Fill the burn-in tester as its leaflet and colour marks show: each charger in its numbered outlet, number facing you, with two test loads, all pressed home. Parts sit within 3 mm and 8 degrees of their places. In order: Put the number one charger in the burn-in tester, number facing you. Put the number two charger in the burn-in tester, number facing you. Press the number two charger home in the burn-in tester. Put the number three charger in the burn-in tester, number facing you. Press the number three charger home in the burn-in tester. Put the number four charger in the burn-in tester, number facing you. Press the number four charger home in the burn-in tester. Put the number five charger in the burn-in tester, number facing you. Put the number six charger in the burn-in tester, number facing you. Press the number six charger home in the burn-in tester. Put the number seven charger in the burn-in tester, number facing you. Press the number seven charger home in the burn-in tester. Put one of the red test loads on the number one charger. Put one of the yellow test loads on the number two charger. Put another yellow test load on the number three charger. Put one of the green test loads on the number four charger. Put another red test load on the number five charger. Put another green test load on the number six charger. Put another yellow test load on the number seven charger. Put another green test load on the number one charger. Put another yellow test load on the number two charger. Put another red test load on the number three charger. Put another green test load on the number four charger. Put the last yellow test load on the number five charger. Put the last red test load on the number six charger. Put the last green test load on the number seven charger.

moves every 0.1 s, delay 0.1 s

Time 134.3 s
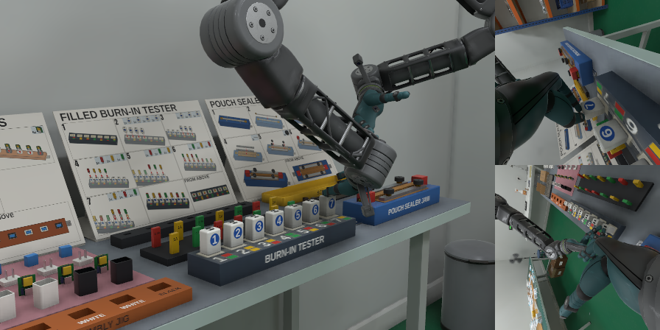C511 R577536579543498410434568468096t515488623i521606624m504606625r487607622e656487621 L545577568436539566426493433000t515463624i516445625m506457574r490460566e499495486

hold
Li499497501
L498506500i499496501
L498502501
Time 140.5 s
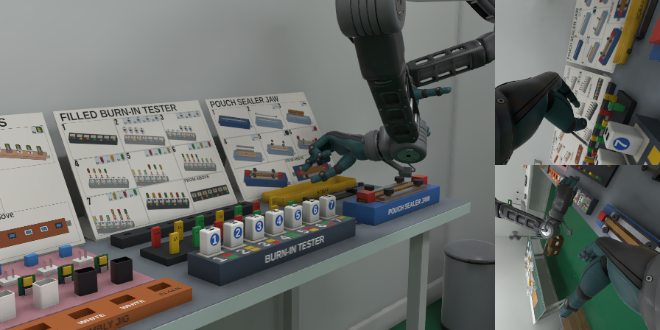C511 R614536619559498419441568456096t515488623i521606624m504606625r487607622e684487674 L531568575423563492546546424014t515474624i515433625m506456574r490460566e551483503

L471504486508484494500
L471503487509484494500
L471503487509483494500
L471503486508483493500
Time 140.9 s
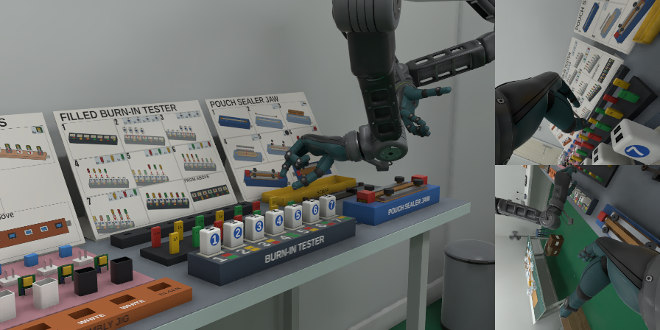C511 R614536619559498419441568456096t515488623i521606624m504606625r487607622e684487674 L519570569432571483566550443014t515474624i515433625m506456574r490460566e549482502

L471504486508484493500
L470504486508484494500
L470503486508484494500
L471503486508484493500
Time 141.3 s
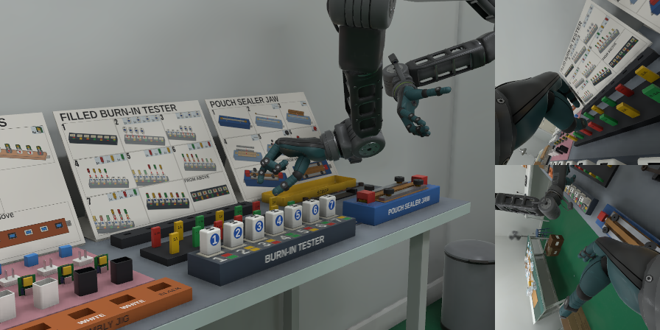C511 R614536619559498419441568456096t515488623i521606624m504606625r487607622e684487674 L507572563444579478581548466014t515474624i515433625m506456574r490460566e547480502

L471503486508484493500
L470503486508483494500
L470504486508483494500
L470504485508484493500e490494501
